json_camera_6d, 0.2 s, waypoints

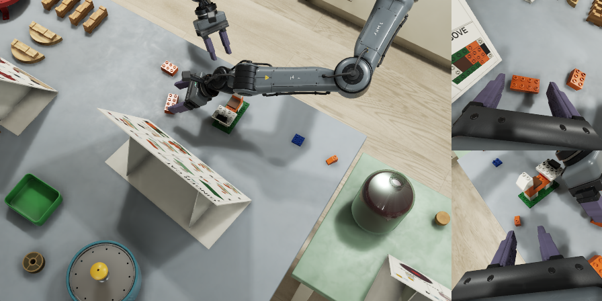R -16 -309 1714, 31 86 40, -88 42 -22, 42. L -153 -166 1684, -75 17 64, 18 -88 44, 80. Camera 1484, 0 -45 -89
{"right": {"position": [-0.016, -0.309, 1.714], "rotation": [0.355, 0.286, -0.890, -0.881, 0.420, -0.217], "gripper": 0.042}, "left": {"position": [-0.153, -0.166, 1.684], "rotation": [-0.641, -0.447, -0.623, 0.183, -0.878, 0.442], "gripper": 0.080}}

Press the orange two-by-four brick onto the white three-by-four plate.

{"right": {"position": [-0.016, -0.310, 1.714], "rotation": [0.356, 0.287, -0.889, -0.879, 0.427, -0.214], "gripper": 0.042}, "left": {"position": [-0.153, -0.166, 1.684], "rotation": [-0.641, -0.448, -0.623, 0.183, -0.878, 0.442], "gripper": 0.080}}
